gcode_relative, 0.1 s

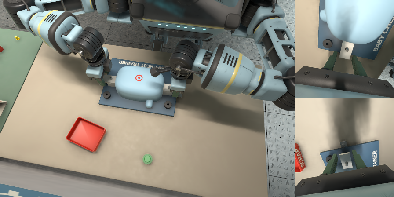R 353 -270 57, 1 0 -100, -100 1 -1, 46. L 356 16 57, 0 1 -100, -100 1 0, 46. Base. Camera 692 -25 741, -37 -8 -92, -17 99 -2

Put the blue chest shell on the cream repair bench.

T1 G91 G1 X0.7 Y0.1 Z-0.1 A0.0 B-0.1 C-0.1 S27.0
T2 G91 G1 X0.8 Y0.2 Z-0.1 A0.0 B0.0 C0.0 S27.0
